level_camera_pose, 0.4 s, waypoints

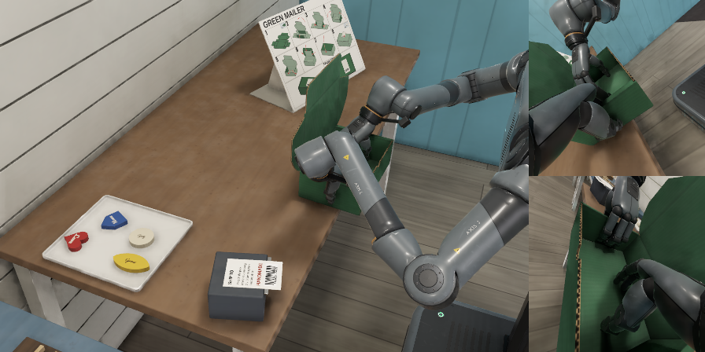R 238 883 1226, -1 100 0, -88 -1 -47, 68, tips 16 2 123, 27 86 125, 6 86 124, -16 89 121. L 173 872 1070, 1 100 3, -44 4 -90, 3, tips 16 -45 121, 25 -65 123, 6 -66 122, -14 -67 120. Base. Camera 1682, 0 60 80, 100 -1 0
R560721556499600500412499453068t500500500i500500500m500500500r500500500 L543718517501600503456504410003t500500500i500500500m500500500r500500500 B500500500

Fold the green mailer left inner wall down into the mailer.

R560724557500600500412500453066t501503500i500501501m500502501 L543720518494599487456486411000t506470482i499514495m500504499r500503499
